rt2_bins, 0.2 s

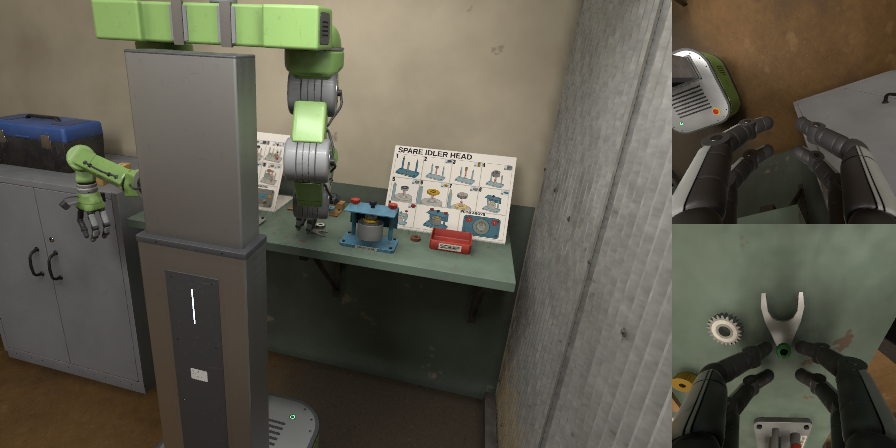R 393 -73 23, -2 21 -98, -100 -7 0, 24, tips 18 -20 146, 18 20 146, -18 21 147, -18 -20 147. L 146 572 -12, 0 0 -100, 34 94 0, 24, tips 19 20 146, 18 -20 147, -18 -20 147, -18 19 147. Base. Camera -989 -559 626, 89 25 -37, 28 -96 4

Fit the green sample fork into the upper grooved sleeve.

0 128 129 125 128 128 128 219 128 131 128 128 125 128 128 124 128 128 132 128 128 128 128 128 128 128 208 128 128 128 128 128 128 128 128 128 128 128 128 128 128 128
